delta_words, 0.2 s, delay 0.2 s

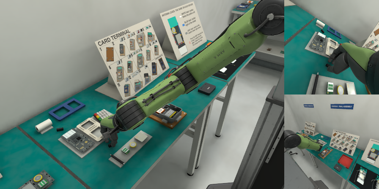R -111 599 566, -2 100 3, -61 -4 79, 14, tips 15 32 125, 24 61 126, 6 61 125, -10 40 66. Base. Camera 1443, 0 57 82, 100 0 0

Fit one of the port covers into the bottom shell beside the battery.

R down 4 near 1t500500500i500501500m500500500r500500500 B500500500
